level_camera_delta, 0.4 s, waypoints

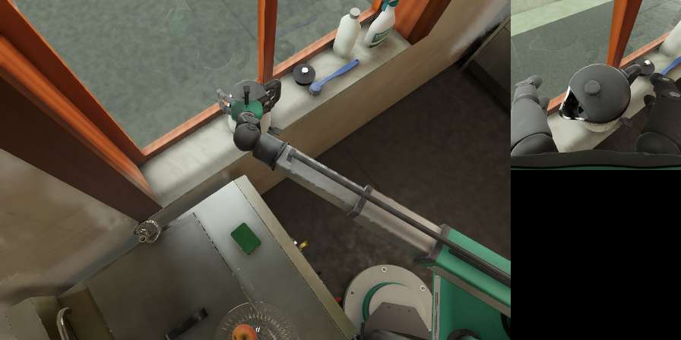R -35 1042 573, -3 58 81, 100 0 3, 126, tips 18 -85 140, 18 84 140, -18 84 140, -18 -85 141. Camera 1294, -1 95 30, 100 1 0

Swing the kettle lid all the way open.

R499488500507466501500t500512506i500488506m500488506r500513506
